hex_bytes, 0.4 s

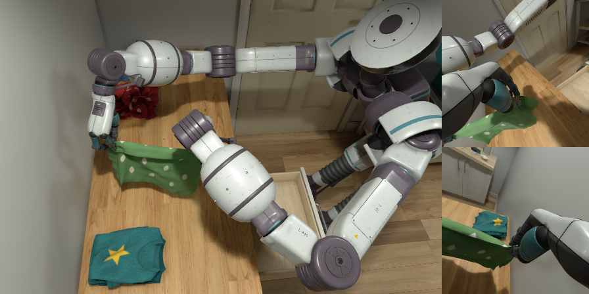R -296 891 687, 1 100 1, -26 1 -97, 0, tips 22 43 153, 31 61 155, 5 63 154. L -11 890 684, -1 100 1, 0 1 -100, 0, tips 25 -53 151, 30 -73 153, 7 -62 155. Base. Camera 2019, 4 79 61, 100 -5 0

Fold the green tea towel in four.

88A8848F97F87F9866FFF80080080080080080080080080086A92B8F87F580785DFFF800800800800800800800800800800800800
